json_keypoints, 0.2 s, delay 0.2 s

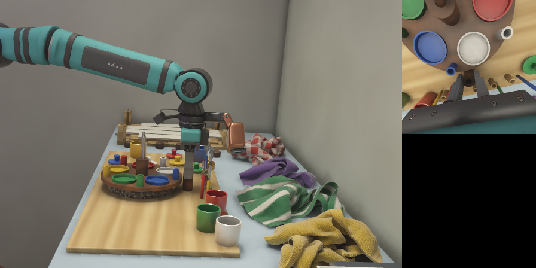R 792 -115 61, 0 0 -100, 0 100 0, 25. Camera 797 -1296 428, 2 98 -22, 100 0 7
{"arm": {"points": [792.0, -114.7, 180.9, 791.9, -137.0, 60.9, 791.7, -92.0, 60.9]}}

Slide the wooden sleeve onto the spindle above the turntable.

{"arm": {"points": [791.5, -115.2, 191.5, 791.4, -125.0, 71.5, 791.3, -105.0, 71.6]}}
